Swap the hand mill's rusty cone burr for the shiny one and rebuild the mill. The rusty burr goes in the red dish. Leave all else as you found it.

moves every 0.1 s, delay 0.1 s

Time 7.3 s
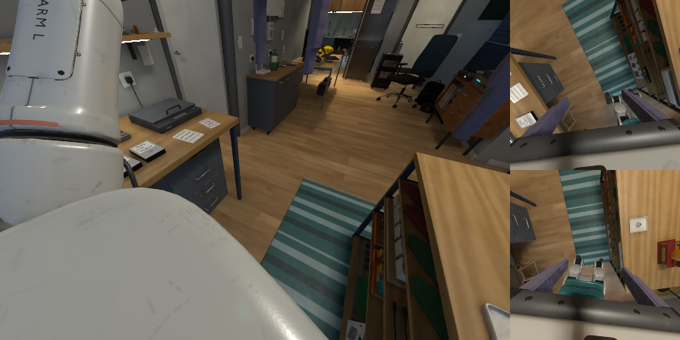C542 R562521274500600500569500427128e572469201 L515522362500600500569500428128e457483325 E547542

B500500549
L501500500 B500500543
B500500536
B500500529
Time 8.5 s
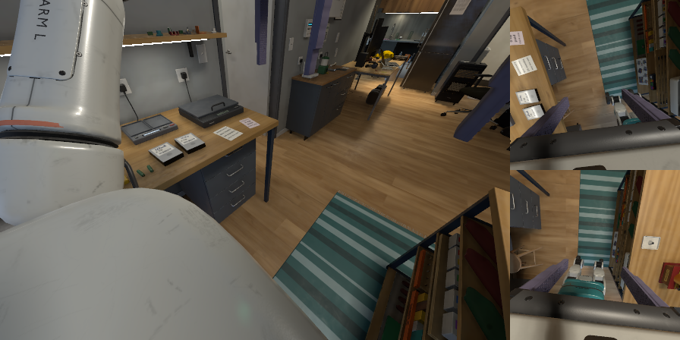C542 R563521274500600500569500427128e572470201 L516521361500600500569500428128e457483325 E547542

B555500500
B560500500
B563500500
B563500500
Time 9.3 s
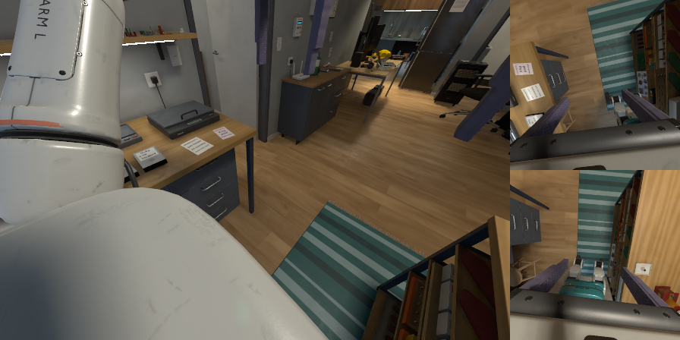C542 R563521274500600500569500427128e572469201 L516522361500600500569500428128e457483324 E547542

B525500500
B512500500
B503500499
B499500495
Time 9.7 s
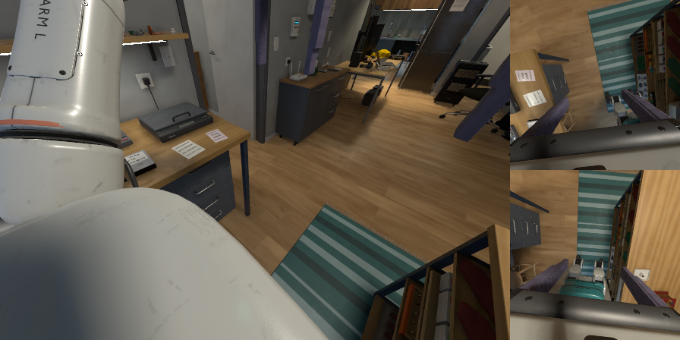C542 R563521274500600500569500427128e572470201 L516522361500600500569500428128e457483324 E547542

B499500490
B500500484
B501500479
B501500474
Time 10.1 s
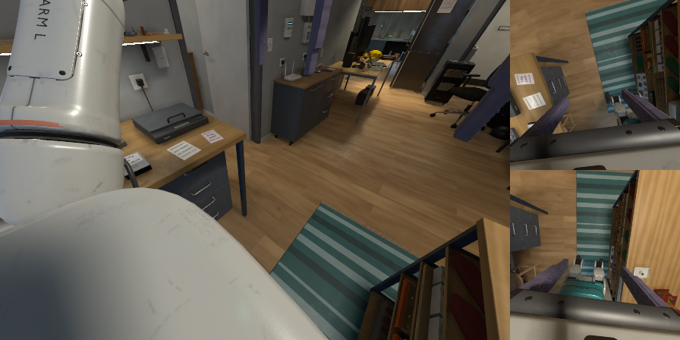C542 R563521274500600500569500427128e572469201 L516522361500600500569500428128e457483325 E547542

B500500470
B500500465
R501500499 B500500460
L501500500 B500500456
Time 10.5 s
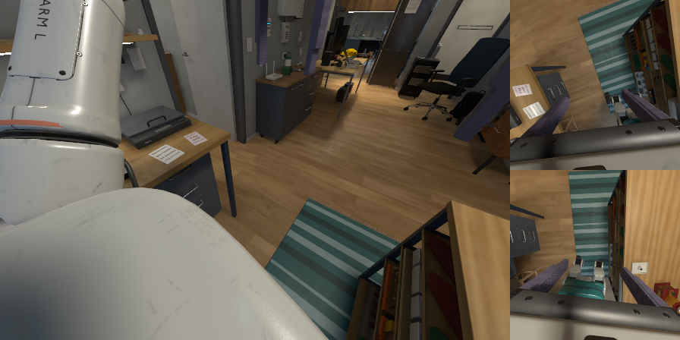C542 R563521274500600500569500427128e572470201 L516522361500600500569500428128e457483325 E547542

B500500452
B500500447
B500500443
B500500439
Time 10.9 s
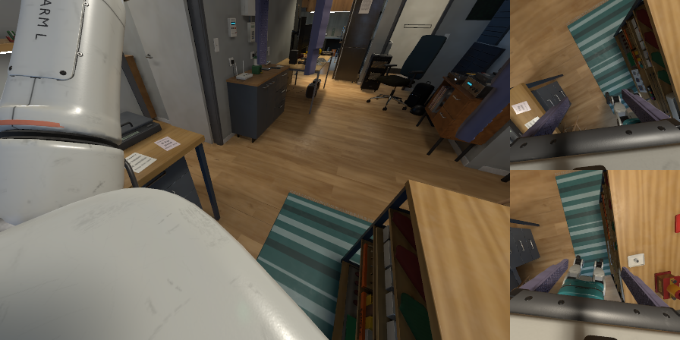C542 R563521274500600500569500427128e572470201 L516522361500600500569500428128e458483325 E547542

L501499500 B500500436
B500500433
B500500430
L500500499 B500500427
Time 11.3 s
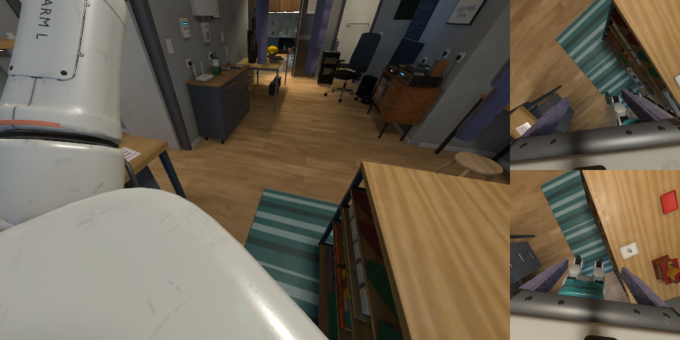C542 R563521274500600500569500427128e572470201 L516521362500600500569500428128e458483324 E547542

B500500424
B500500422
B500500420
B500500419
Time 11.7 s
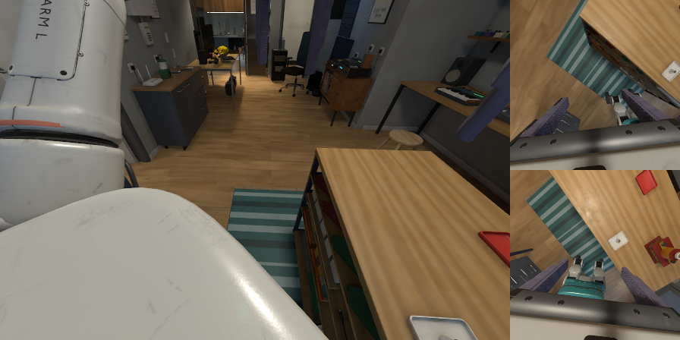C542 R563521274500600500569500427128e572470201 L516521361500600500569500428128e458483324 E547542

B500500417
R500500499 L500500500 B500500416
B500500415
B500500415
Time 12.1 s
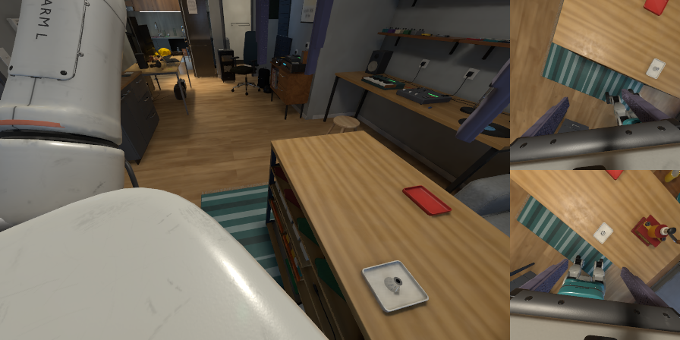C542 R563521273500600500569500427128e572470201 L516521361500600500569500428128e458483324 E547542

B500500415
L500500500 B500500415
B500500415
B500500416
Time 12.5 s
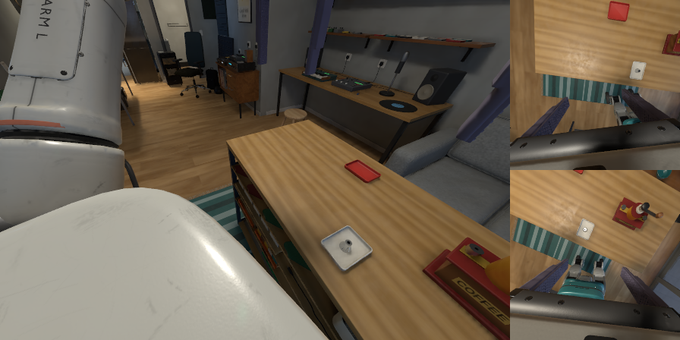C542 R563521273500600500569500427128e572470201 L517521361500600500569500428128e458483324 E547542

B500500417
B500500418
B500500420
B500500422
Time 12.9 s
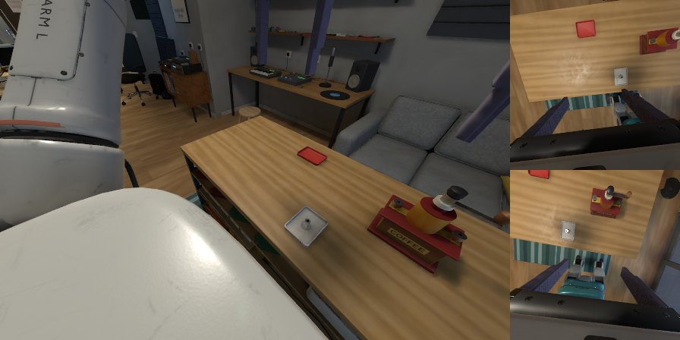C542 R563521273500600500569500427128e572470201 L517521361500600500569500428128e458483325 E547542

B500500425
B500500427
B500500430
B500500433
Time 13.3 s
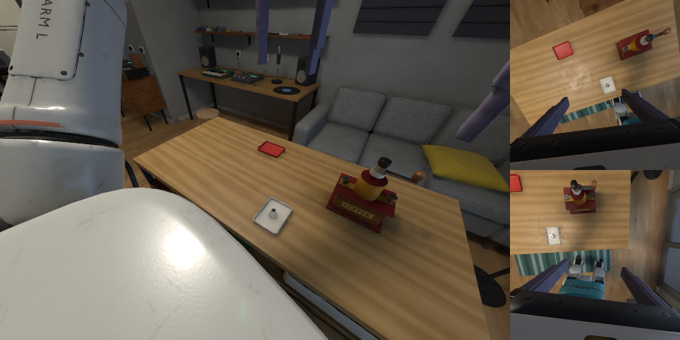C542 R563521273500600500569500427128e572470201 L517521361500600500569500428128e458483325 E547542

B500500436
B500500440
L499500500 B500500444
B500500447
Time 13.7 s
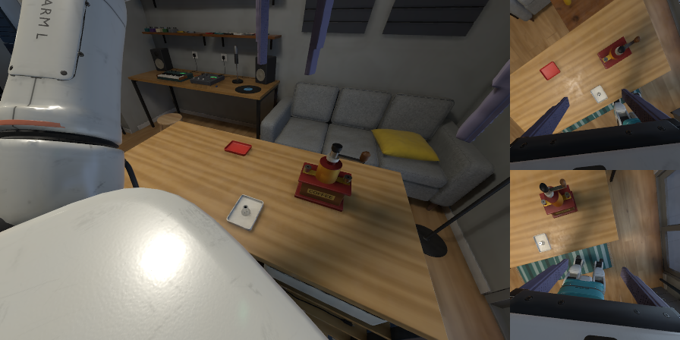C542 R563521273500600500569500427128e572470201 L516521361500600500569500428128e458483325 E547542

B500500451
B500500456
R499500501 B500500461
B500500465
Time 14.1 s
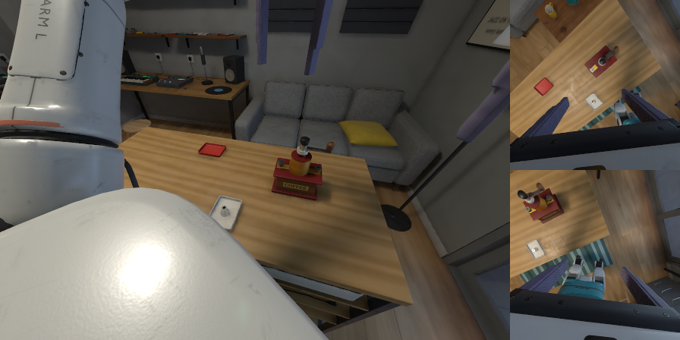C542 R563521274500600500569500427128e572470201 L516521361500600500569500428128e458483325 E547542

B500500470
B500500475
L499500500 B500500480
B500500484
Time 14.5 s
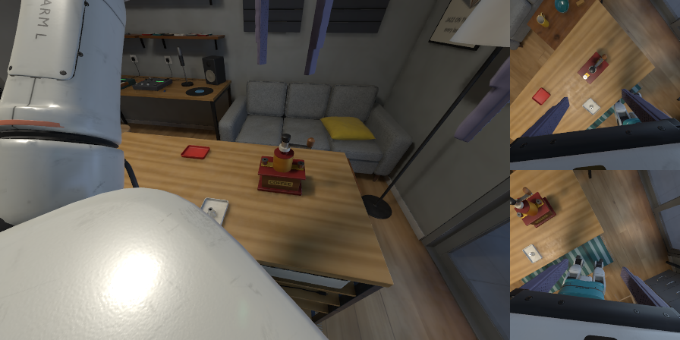C542 R563521274500600500569500427128e572470201 L516521361500600500569500428128e457483325 E547542

L499500501 B500500489
hold
hold
hold
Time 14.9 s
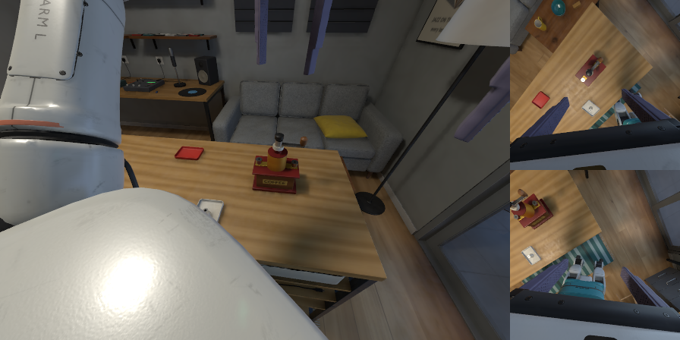C542 R563521274500600500569500427128e572470201 L516521362500600500569500428128e457483325 E547542

hold
hold
B500500498
B500500488
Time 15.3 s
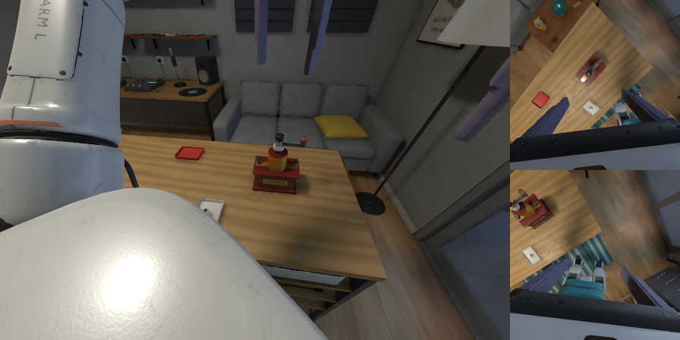C542 R563521274500600500569500427128e572470201 L516521362500600500569500428128e457483325 E547542

B500500472
R501500499 B500500462
L502500499 B500500466
B500500482
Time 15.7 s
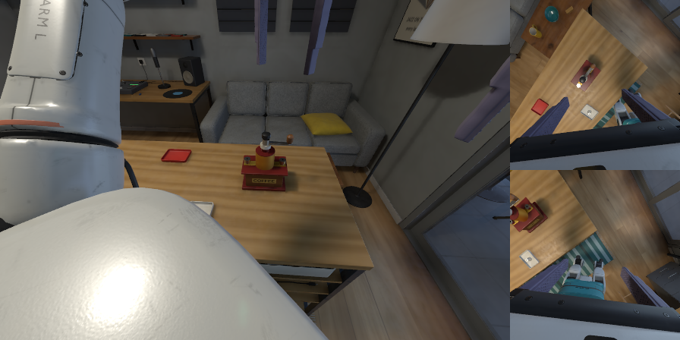C542 R563521274500600500569500427128e572470201 L516521362500600500569500428128e457483325 E547542

L498500501
hold
hold
hold
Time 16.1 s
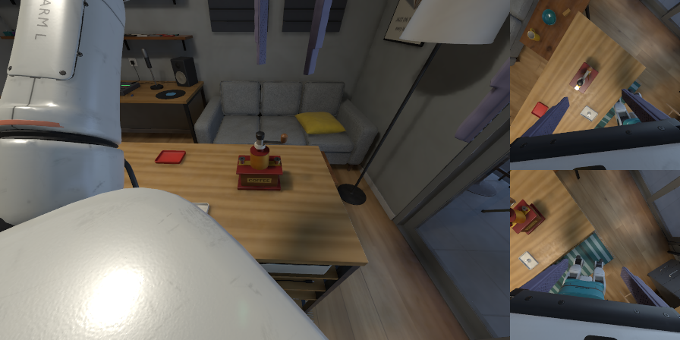C542 R563521274500600500569500428128e572470201 L516522362500600500569500428128e457483325 E547542

hold
L499499501500502500492
L497499503500512500500
L496502505500524500478
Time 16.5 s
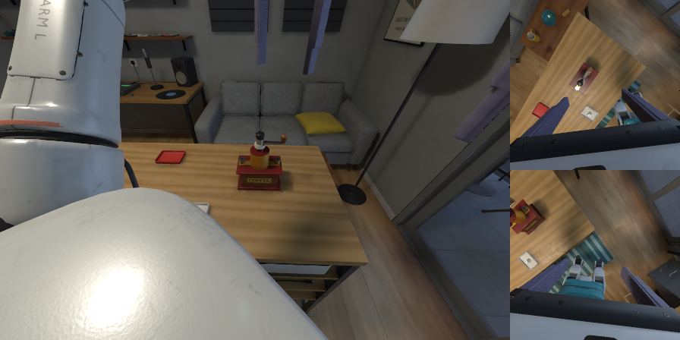C542 R563521274500600500569500427128e572470201 L516521362500600500563500423121e457483325 E547542

L494515508500537500500
L491528510500547500486
L490535512500552500500
L490536512500553500485
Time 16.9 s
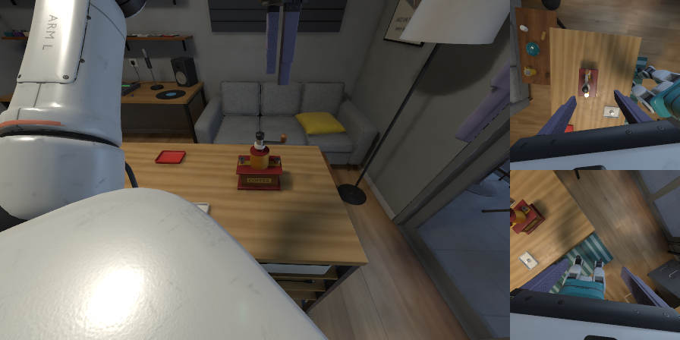C542 R563521274500600500569500427128e572470201 L512532366500600500502500400092e451490330 E547542

L491536511500553500500
L491536511500553500486
L491536511500553500500
L491536511500553500485
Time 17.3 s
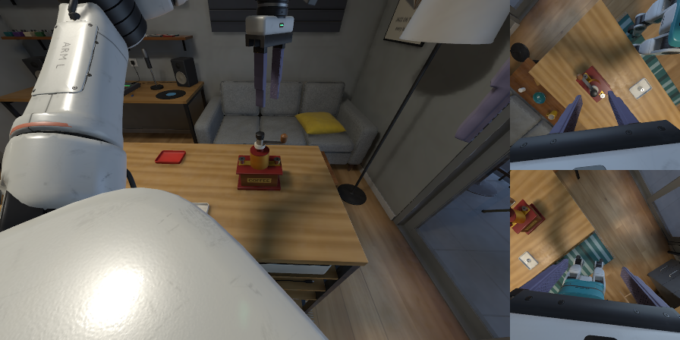C542 R563521274500600500569500427128e572470201 L508548371500600500429500429063e444499336 E547542

L490536511500553500500
L491536511500550500496
L494533508500537500500
L496527505500522500500
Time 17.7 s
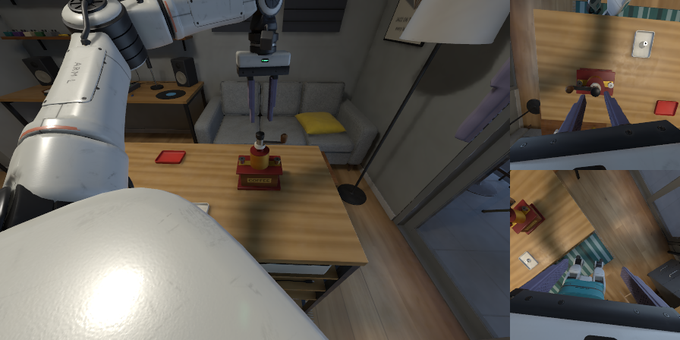C542 R563521274500600500569500427128e572470201 L504563375500600500400500492044e440507339 E547542

L498515502500510499500e495503500
L499505500
L500500500
hold
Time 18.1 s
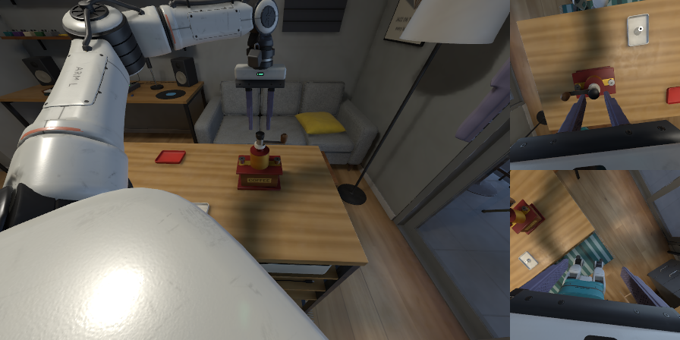C542 R563521274500600500569500427128e572470201 L504567376501600500400501501044e439508339 E547542

hold
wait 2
L502507498
L503514498501500501500
L502517499
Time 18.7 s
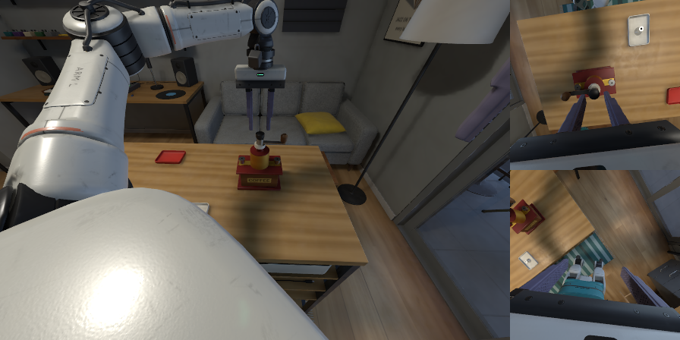C542 R563521274500600500569500427128e572470201 L504569376500600500400500500044e439509339 E547542

L501514499500500500500
L500508500
L500503500
hold
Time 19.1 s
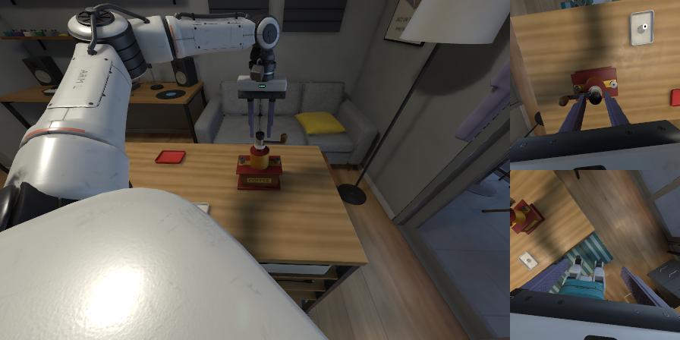C542 R563521274500600500569500427128e572470201 L505574375500600500400500501044e439510340 E547542

L500500500500500500460
L500500500500500500460
L500500500500500500460
L500500500500500500464
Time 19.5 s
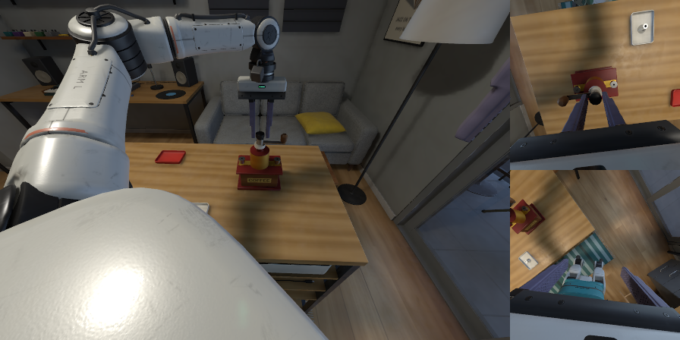C542 R563521274500600500569500427128e572470201 L504574375500600500400500500029e439510340 E547542

hold
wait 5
L501499500500476500500
L501499500500453500500
L501499500500443500500
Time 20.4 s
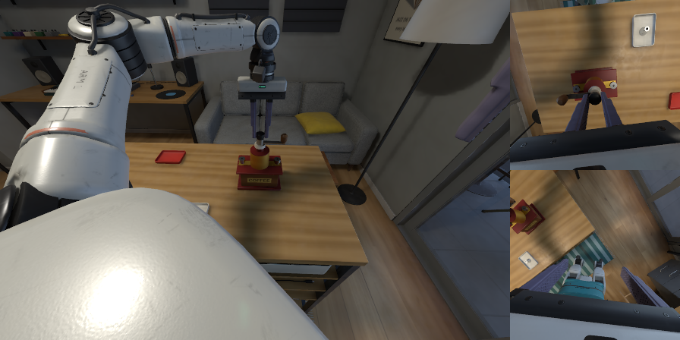C542 R563521274500600500569500427128e572469201 L504574375499600500403499477029e439509339 E547542

L501499500500442500500
L501499500500443500500e500497499
L501499500500444500500
L501499500500444500500
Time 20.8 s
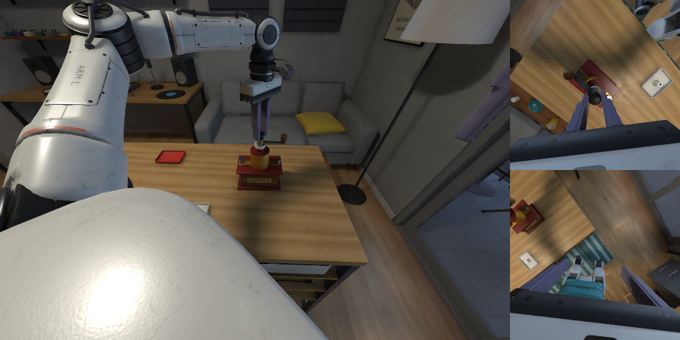C542 R563521274500600500569500428128e572469201 L504574375500600500454499411029e439507339 E547542

L501499500500443500500
L501499500500443500500
L501499500500444500500
L501499500500444500500
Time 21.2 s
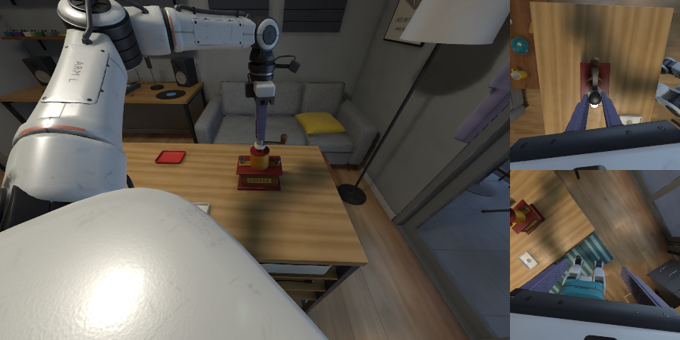C542 R563521274500600500569500427128e572470201 L504574375500600499536499407029e440504337 E547542

L501499500500443500500
L501499500500443500500
L501499500500444500500
L501499500500444500500
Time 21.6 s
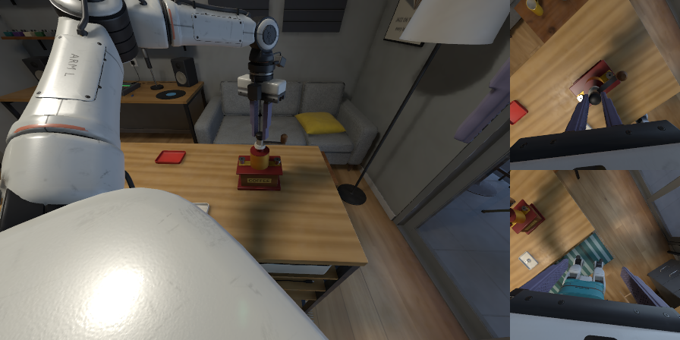C542 R563521274500600500569500427128e572470201 L504574375500600500594500466029e441500336 E547542

L501499500500444500500e503494497
L501499500500444500500
L501499500500443500500
L501499500500443500500
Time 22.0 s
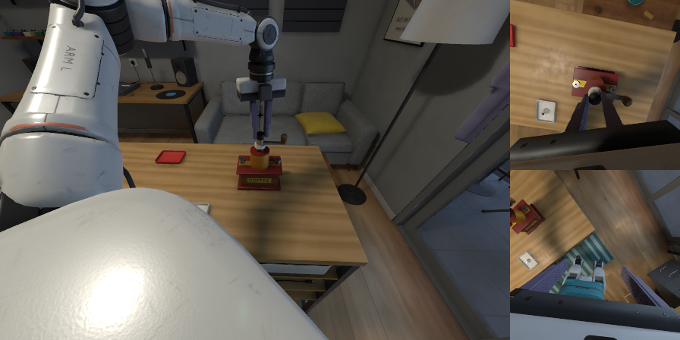C542 R563521274500600500569500427128e572470201 L504574375501600500587500549029e442497334 E547542

L501499500500444500500
L501499500500444500500e504494497
L501499500500448500510
L501499500500467500506e502499499
